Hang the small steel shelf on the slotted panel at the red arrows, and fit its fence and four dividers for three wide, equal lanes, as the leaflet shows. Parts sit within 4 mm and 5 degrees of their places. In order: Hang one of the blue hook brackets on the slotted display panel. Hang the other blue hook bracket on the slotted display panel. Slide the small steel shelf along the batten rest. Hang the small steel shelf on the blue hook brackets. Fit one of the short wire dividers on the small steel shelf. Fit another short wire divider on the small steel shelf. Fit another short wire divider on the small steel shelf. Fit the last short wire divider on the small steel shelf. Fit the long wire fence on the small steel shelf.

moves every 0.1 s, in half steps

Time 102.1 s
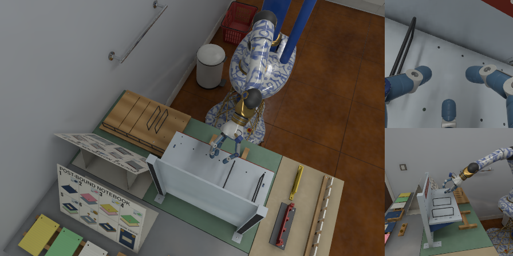C561 R523737351455564437419500558045t500469647i526515647m474515647e571679466

R437516586
R436516588
R435516585
R435516585
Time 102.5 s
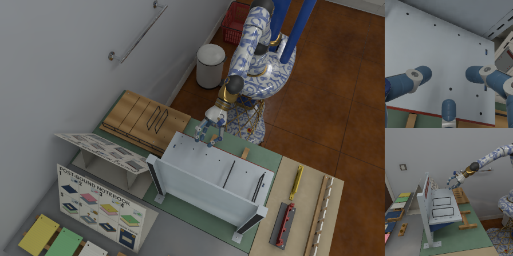C561 R509740369455564437419500558045t500469647i526515647m474515647e568673478

R437516586
R437518586
R438520584
R438528582
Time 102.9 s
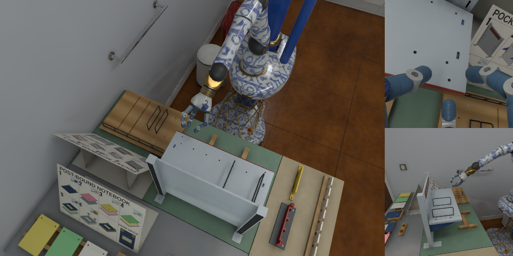C561 R496745388455564438419500558045t500469647i526515647m474515647e564671489

R441538581
R443550576
R448560571
R451568568
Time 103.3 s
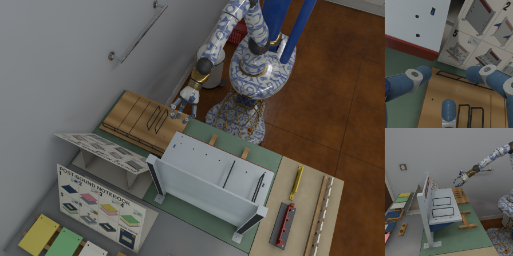C561 R484756404455564438419500558045t500469647i526515647m474515647e555672497

R454570567
R454572567
R454572567
R454572565e443534532
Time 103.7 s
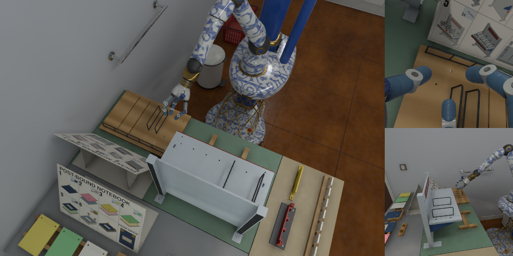C561 R474772418455564438419500558045t500469647i526515647m474515647e543677504

R454570565e445536533
R455568563e446540535
R459564559e449542537
R467552547e461536531
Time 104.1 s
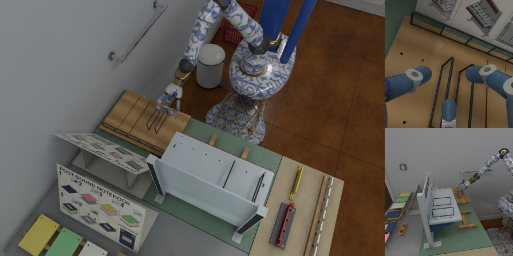C561 R464786431455564438419500558045t500469647i526515647m474515647e531686512

R477536534e474526524
R488518517e488514512
Re497504503
hold
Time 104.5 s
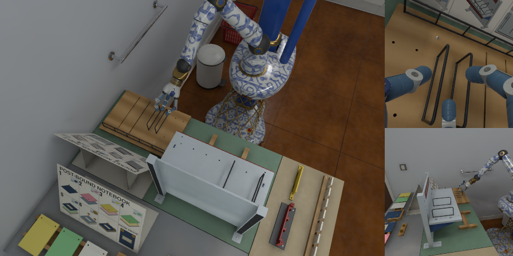C561 R462789435455564438419500558045t500469647i526515647m474515647e527690515

hold
R495516496t500503500i497498500m503498500
R491534492t500505500i495497500m505497500
R486548487t500505500
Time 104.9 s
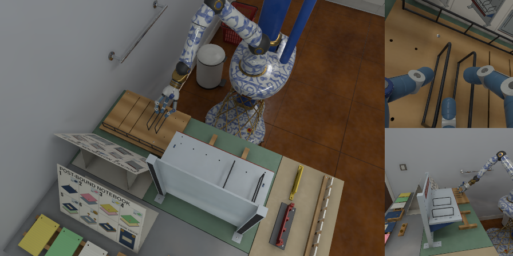C561 R461794433455564438419500558037t500473647i523513647m477513647e525692514

R485550485t500505500i495497500m505497500
R487544486t500505500i495497500m505497500
R491536490t500505500i495497500m505497500
R495520496t500505500i495497500m505497500e492512483
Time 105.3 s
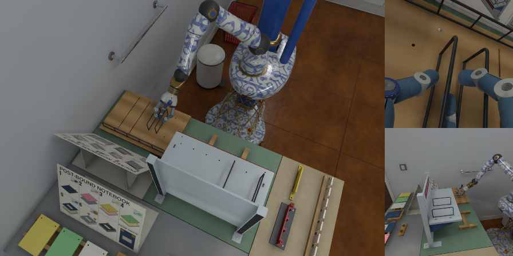C561 R458803430456564438419500558024t500479647i517510647m483510647e519699509

Rt500505500i495497500m505497500e498502488
Rt500505500i495497500m505497500
Rt500505500i495497500m505497500
Rt500505500i495497500m505497500
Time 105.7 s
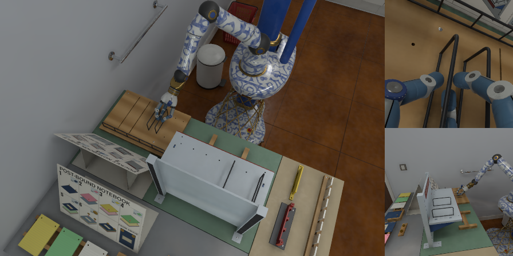C561 R458804431455564438419500558013t500485647i512507647m488507647e519699508

Rt500505500i495497500m505497500
Rt500505500i495497499m506497499
Rt500505500i495497499m506497499
Rt500505500i496497500
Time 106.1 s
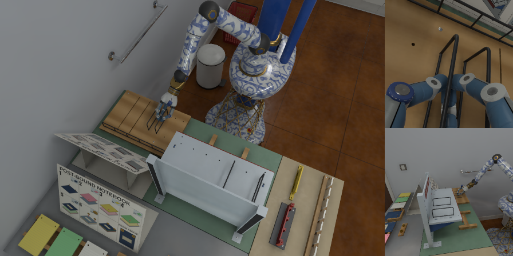C561 R458804431455564438419500558000t500491647i507504647m493504647e519699508

Ri498499499m502499499
R500496500t500505498i494496497m507496497
R500476500t500505497i493496496m507496496
R500456500
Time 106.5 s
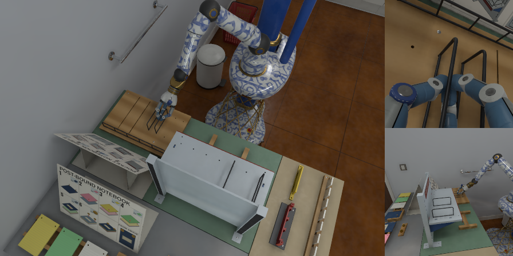C561 R458800430455564438419500558000t500493647i506503647m494504647e520698508

R500448500
R500452500t500508496i490494494m510494494
R500470500t500510495i487493492m514492492
Rt500511494i486492491m515492491
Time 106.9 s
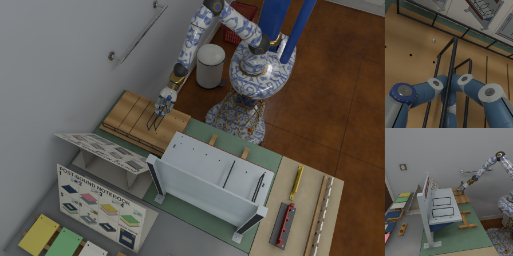C561 R458792431455564438419500559000t500493647i506503647m494503647e524693512

R498498499500498500500t500512494i485492490m516491490
hold
hold
R505496498
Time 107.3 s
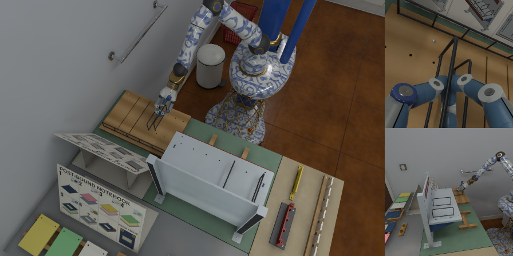C561 R458792431456564438418500558000t500494647i505502647m494503647e523694513

R509490495
R517478492
R527466488
R539450480
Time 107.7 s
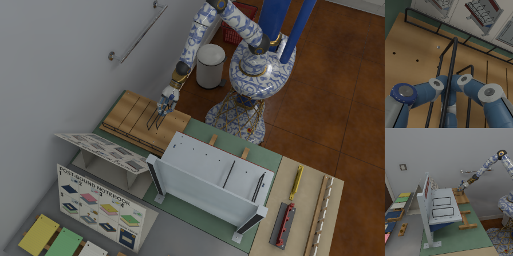C561 R463787428456564438419500558000t500494647i505502647m494503647e527690511

R548436475500502500500
R555428474
R560424472
R561422470
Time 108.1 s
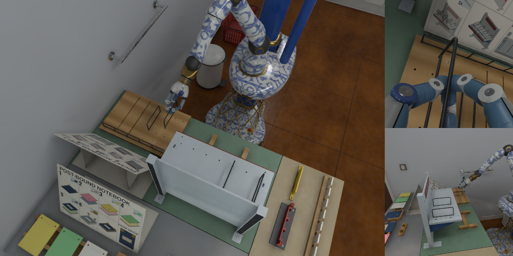C561 R475771423455564438419500559000t500494647i505502647m494503647e541678508

R562420468
R562418468
R562418468
R561420465500500500500
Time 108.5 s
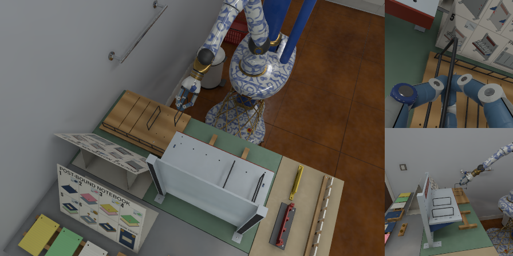C561 R488753416455564438419500559000t500494647i505502647m494503647e557670509

R559424460
R554432449
R548442438e536492478
R540458422e507500468
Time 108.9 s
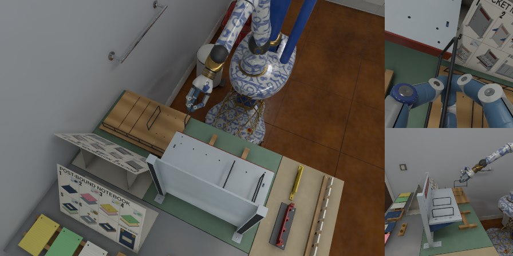C561 R500739404455564438419500559000t500494647i505502647m494503647e569667506

R530472411e481508457
R520488402e465516446
R514498397500502500500e456524435
R511502394e454530430
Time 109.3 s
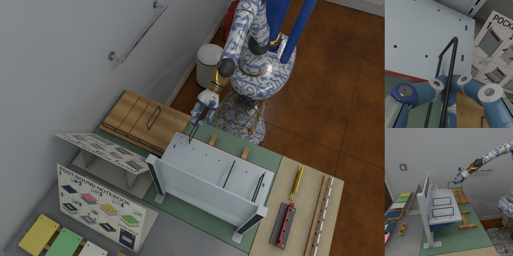C561 R504737383455565439420500560000t500494647i505502647m494503647e562670495

R508504395
R508506397
R509506399
R508506405
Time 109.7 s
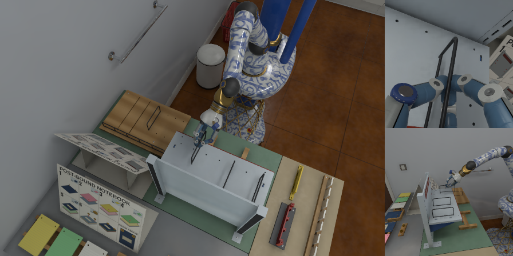C561 R506738360454565439420500560000t500494647i505502647m494503647e554679478

R506506415
R504504434497498501500
R504504451
R501500472
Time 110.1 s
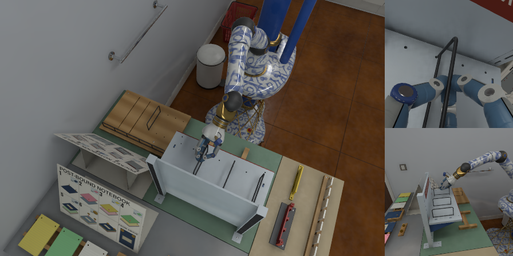C561 R508740347455565439420500560000t500494647i505502647m494503647e552687466

R500500485
hold
hold
R500500500
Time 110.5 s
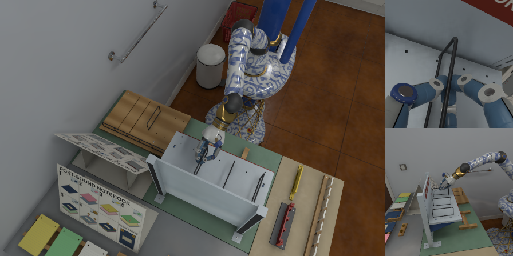C561 R508739346455564438420500559000t500494647i505502647m494503647e551688464

Re493504501
hold
hold
hold
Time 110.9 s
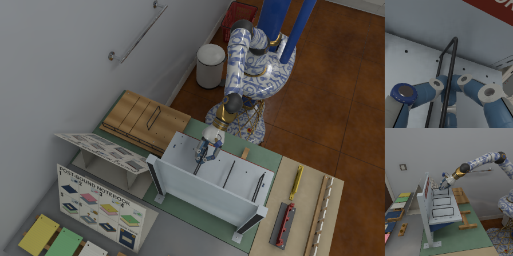C561 R508740346455564438420500559000t500494647i505502647m494503647e551689464

R499500502
R497504501
R497506503
R499506502
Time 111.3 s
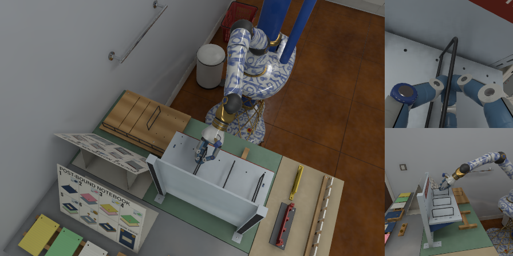C561 R507741346455564438420500559000t500494647i505502647m494503647e550689464

R498504504
R499504502
R499504502
hold
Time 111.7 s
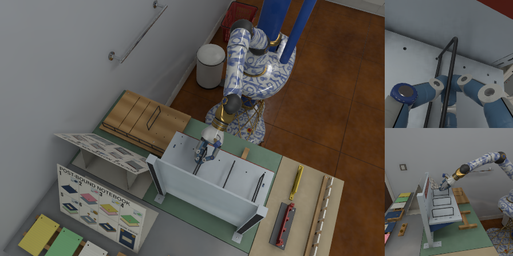C561 R507742347455564438420500559000t500494647i505502647m494503647e550689464

hold
hold
hold
hold
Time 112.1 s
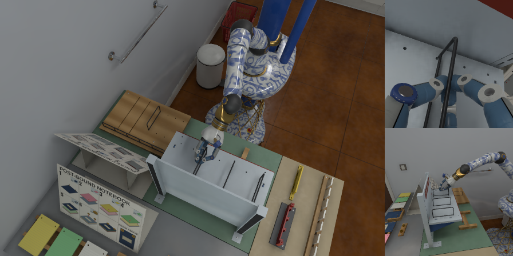C561 R507741347455564438420500559000t500494647i505502647m494503647e550689464

hold
hold
hold
hold
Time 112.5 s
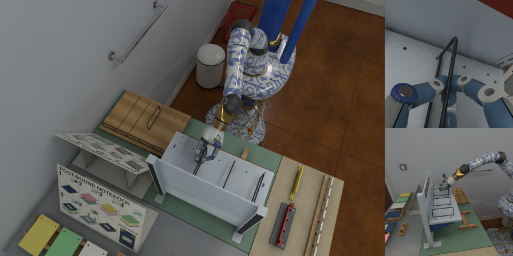C561 R507742347455564438420500559000t500494647i505502647m494503647e550689464

hold
hold
hold
R500500500500498500500
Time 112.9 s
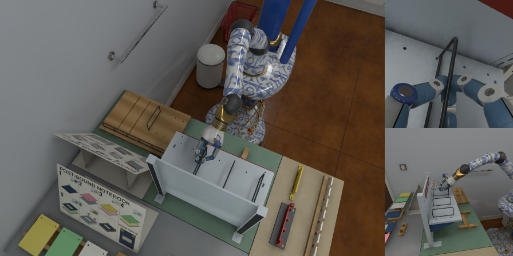C561 R507741347455564438419500559000t500494647i505502647m494503647e550689464

R500504500
R502508501
R502512501
R500514500
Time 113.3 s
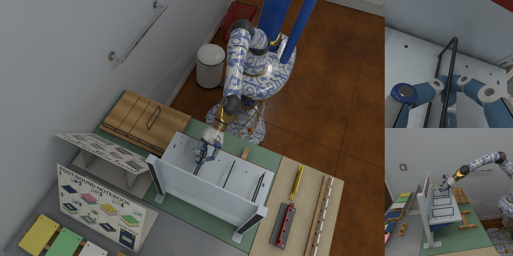C561 R507744347455564438419500559000t500494647i505502647m494503647e550689464

R500516500
R500512500
R500508500
R499504502
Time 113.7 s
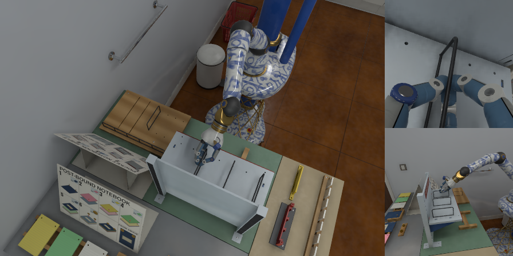C561 R507746347455564438419500559000t500494647i505502647m494503647e550689464

hold
hold
R500500500
Rt500511494
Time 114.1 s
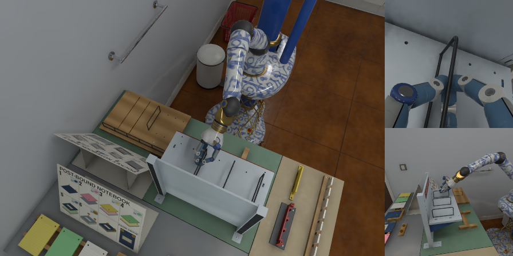C561 R507746347455564438419500559000t500493647i506503647m494503647e550689464

Rt500503496i493496494m507496494
Rt500488499i509505499m492505498
Rt500482500i519512500m481511500
Rt500480501i519512501m480512501
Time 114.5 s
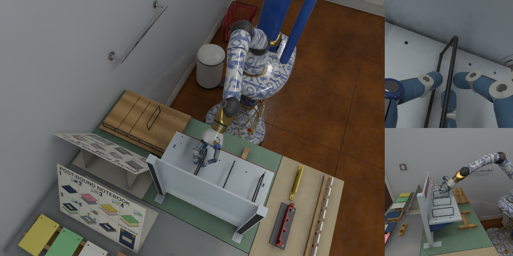C561 R507746347455564438419500559023t500479646i517510646m484509646e550689464

Rt500487501m486508501
hold
hold
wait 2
R500496500
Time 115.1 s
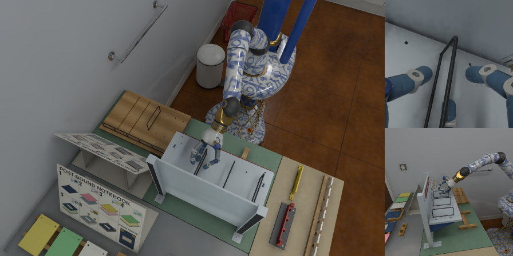C561 R507746347455564438419500559044t500470647i526515647m474515647e550689464

R501476503
R502456512
R491448531
R475454552
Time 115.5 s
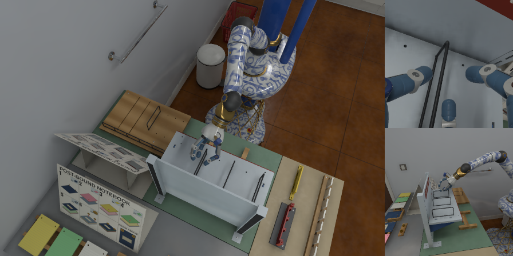C561 R507739350455564438419500559044t500470647i526515647m474515647e551686468

R458478571
R448504584e487470566
R444516589e487474566
R444518589e490480563
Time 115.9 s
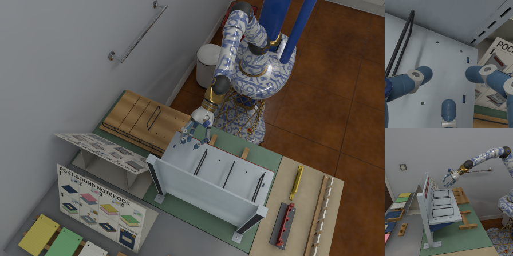C561 R496737367455564438419500559044t500470647i526515647m474515647e549679481

R445518587e490484559
R444520589e488488558
R444520589e485492559
R445520587e481498559
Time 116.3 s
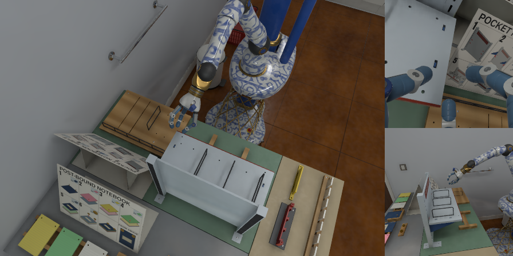C561 R484742386455564438419500559044t500470647i526515647m474515647e547676494

R444526585
R446536584
R450546581
R454556576
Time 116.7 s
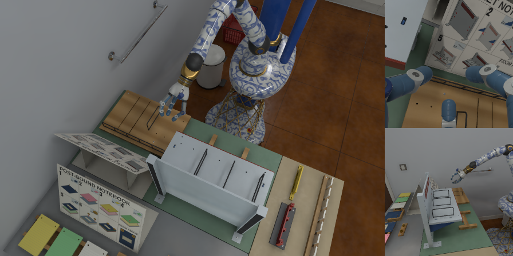C561 R473749404455564438419500559044t500470647i526515647m474515647e542678506

R457566571
R460572568
R461574566
R462576564
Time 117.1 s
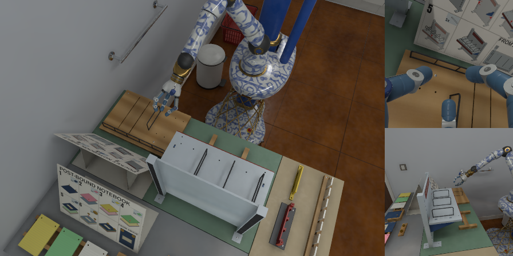C561 R465762417455564438419500558044t500470647i526515647m474515647e535682513

R462576562
R463574565
R464572563
R467568557
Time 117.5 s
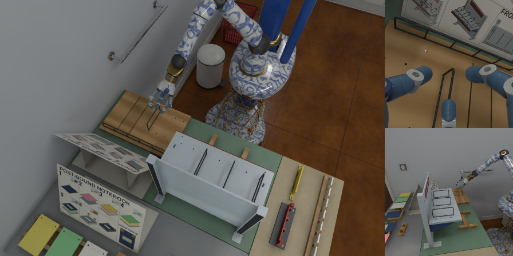C561 R455780433455564438419500558044t500470647i526515647m474515647e527691520

R474554545
R481536533
R490518518
hold
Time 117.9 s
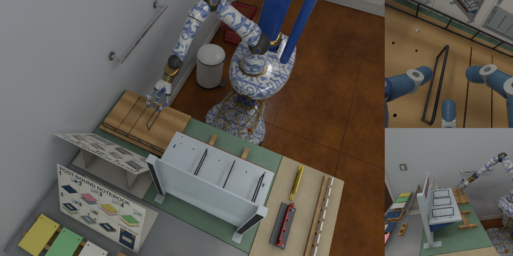C561 R451789440455564438419500559044t500470647i526515647m474515647e522698526

hold
hold
R495518496t500506500i496497500m504498500
R490536489e482516471
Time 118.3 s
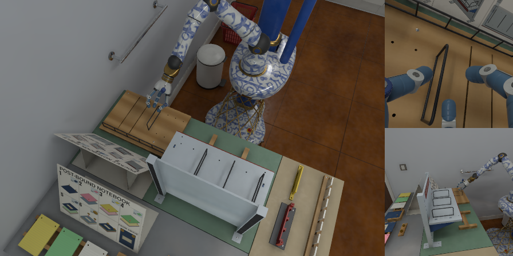C561 R451790440455564438419500559042t500472647i525515647m475515647e521698525

R487548486t500506500i496497500m504498500e479520463
R487550486t500506500i495498500m504497500e476526464
R488544488500500500500t500506500i495498500m504497500e479526469
R491536492t500506500i495498500m504497500
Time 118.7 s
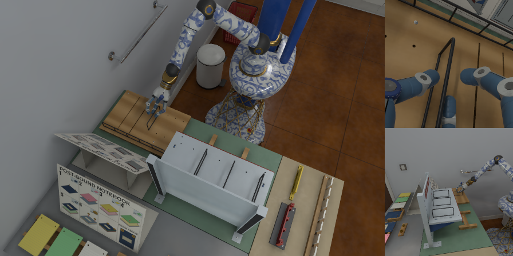C561 R448801437456564438419500558028t500480647i520511647m480511647e516704518

R495520496t500506500i495497500m505498500
Rt500506500i495497500m505498500
R500500500t500506500i495497500m505498500
Rt500506500i495497500m505497500
